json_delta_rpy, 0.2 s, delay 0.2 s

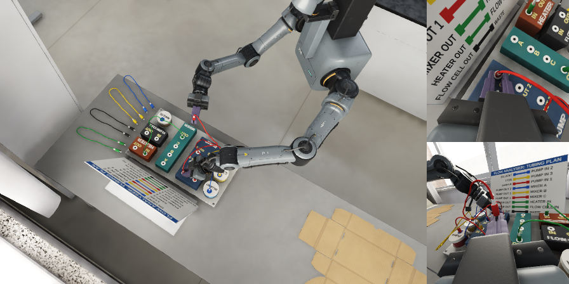R 665 163 923, 40 92 0, 92 -40 0, 4. L 746 363 833, 55 -24 -80, -40 -92 0, 17. Base. Camera 810 874 2249, -14 -40 -91, -97 24 4

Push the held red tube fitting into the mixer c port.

{"right": {"grip": 0.00}, "left": {"position": {"x": -2.7, "y": 0.9, "z": 6.0}, "grip": 0.25}}
